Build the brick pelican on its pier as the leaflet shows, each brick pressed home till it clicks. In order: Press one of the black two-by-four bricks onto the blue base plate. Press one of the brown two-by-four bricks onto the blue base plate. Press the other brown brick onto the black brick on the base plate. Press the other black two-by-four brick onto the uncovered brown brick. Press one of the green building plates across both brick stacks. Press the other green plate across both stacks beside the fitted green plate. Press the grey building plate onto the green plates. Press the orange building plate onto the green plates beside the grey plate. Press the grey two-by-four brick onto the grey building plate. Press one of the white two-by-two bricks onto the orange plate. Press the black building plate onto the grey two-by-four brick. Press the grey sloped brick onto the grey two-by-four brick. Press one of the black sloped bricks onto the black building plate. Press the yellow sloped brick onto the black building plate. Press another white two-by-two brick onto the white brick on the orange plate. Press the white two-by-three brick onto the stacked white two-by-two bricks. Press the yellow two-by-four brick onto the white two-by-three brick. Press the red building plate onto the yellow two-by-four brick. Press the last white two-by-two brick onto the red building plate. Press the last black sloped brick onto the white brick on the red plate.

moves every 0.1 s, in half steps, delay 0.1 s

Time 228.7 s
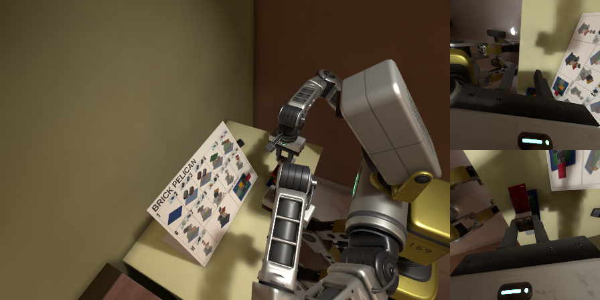C547 R540671390500600501420500559030e583628447 L526652319500600500419500559039e508617252

hold
R500500500
R500496500
hold
hold
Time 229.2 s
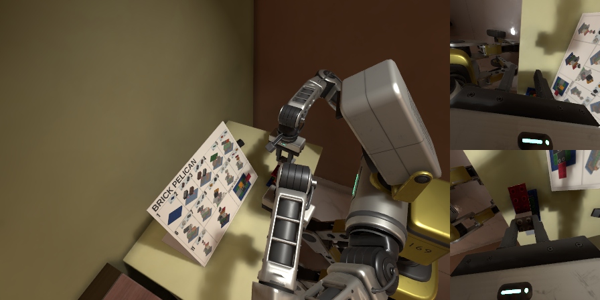C547 R540671390500600501420500559030e583628447 L526652319500600500419500559039e508617252

R498504500498498500500
R498506498
R500504500500500500500
hold
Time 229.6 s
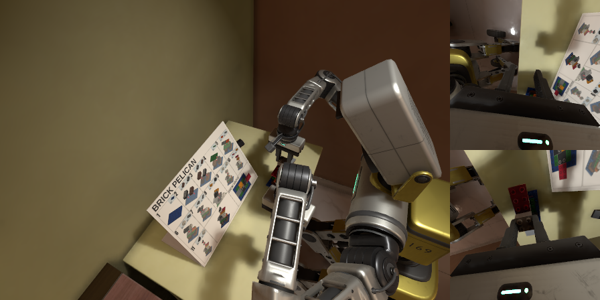C547 R540672390500600500419500559030e583628447 L526652319500600500419500559039e508617252

hold
R500498500
R500496500
R500496500
hold
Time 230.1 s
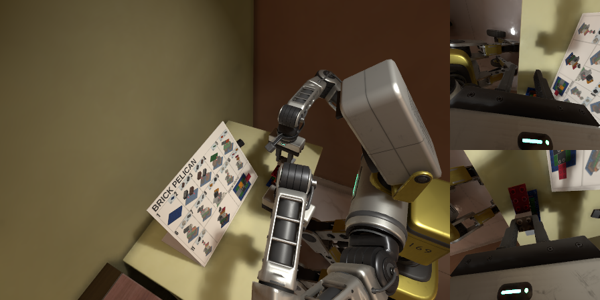C547 R540671390500600500419500559030e583628447 L526652319500600500419500559039e508617252

R502504500500502500500
R502506500
hold
hold
